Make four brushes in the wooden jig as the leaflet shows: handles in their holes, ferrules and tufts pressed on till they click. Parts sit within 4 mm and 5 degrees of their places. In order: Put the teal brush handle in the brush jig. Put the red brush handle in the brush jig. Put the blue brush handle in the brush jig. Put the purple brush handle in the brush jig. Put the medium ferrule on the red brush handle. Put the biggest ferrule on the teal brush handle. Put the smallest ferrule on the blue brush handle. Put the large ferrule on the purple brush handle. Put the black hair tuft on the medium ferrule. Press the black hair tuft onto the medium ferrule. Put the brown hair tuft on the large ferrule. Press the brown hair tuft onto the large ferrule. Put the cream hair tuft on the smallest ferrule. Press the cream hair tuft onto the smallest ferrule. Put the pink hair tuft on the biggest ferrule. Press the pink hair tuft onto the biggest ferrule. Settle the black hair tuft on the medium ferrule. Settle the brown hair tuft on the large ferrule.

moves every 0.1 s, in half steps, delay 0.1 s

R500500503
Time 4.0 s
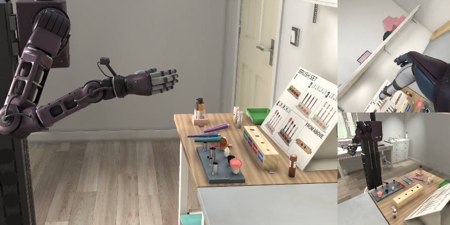C519 R497571541579483558557489419081t513490603i518589604m503590605r489590602l476588586e388609538

Rm500499500
Ri498500500m500484499r500491501l500498501
Ri496500500m500463488r500464495l502480506
Ri496500500m501454468r502447472l505455497
Rm502466464r502458456l506449473
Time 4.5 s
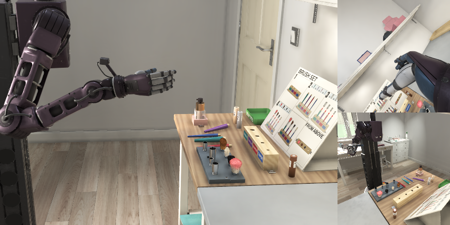C519 R497571541579483558557489419072t513490603i515589604m503560598r489563601l478574591e388609538

Rm501486474r502482464l503470461
Rl501491472
Rm500499495l500501487
Rm500500496r500501496l501500495
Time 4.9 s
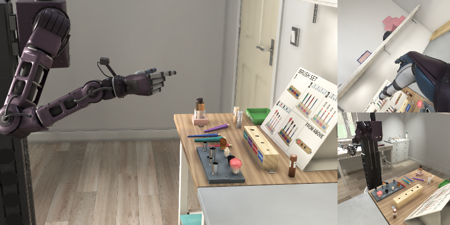C519 R497571541579483558557489419060t513489603i513588604m505537566r491533559l482532554e388609538

B504501496
Rr500500498 B514504485
B529508471
B543511458
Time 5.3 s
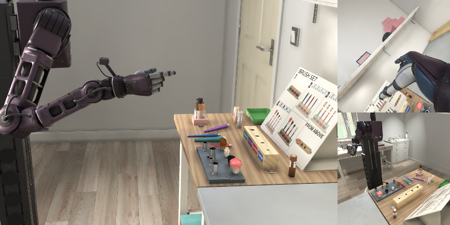C519 R497570539581482556555489417060t513489603i513588604m505537562r492534556l482532550e389609539

B552513448
B558514441
B560514440
B557513444
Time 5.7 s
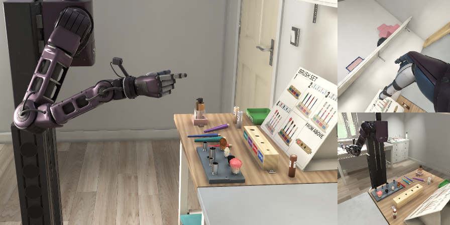C519 R508571533589483541540489409060t513489603i513588604m505537562r492533556l482532550e400609551

B550512450
B538509461
B525506474
B511503488
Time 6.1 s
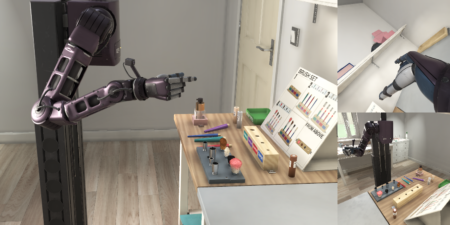C519 R514571527594483531529489405060t513489603i513588604m505537562r492533556l482532550e407609557

hold
hold
R500498503
hold
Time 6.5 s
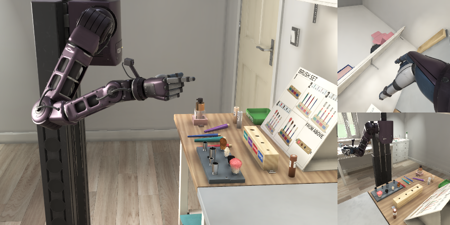C519 R512571526594483530528489405060t513489603i513588604m505537562r492533556l482532550e409609558

hold
hold
hold
hold
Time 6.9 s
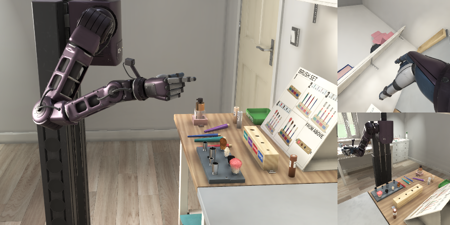C519 R513571526594483530528489405060t513489603i513588604m505537562r492533556l482532550e409609558

R501506502
R503516503e499516498
R503530503e500530497
R501540502e500544497
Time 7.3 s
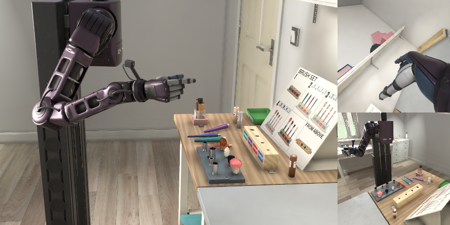C519 R513573526594483530528489405060t513489603i513588604m505537562r492533556l482532550e409610558

R501548502e500546500
R501560502e497548505
R503558503e497546503
R501550502e497544500
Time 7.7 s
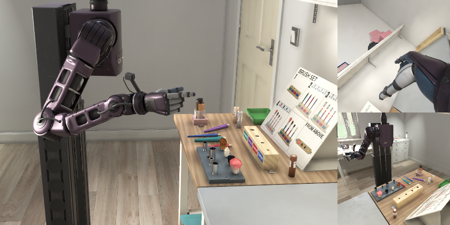C519 R513583526594483530528489405060t513489603i513588604m505537562r492533556l482532550e409618558

R501542502e500544497
R501544502e499546498
R503546503e500546500
R503546503e499546498
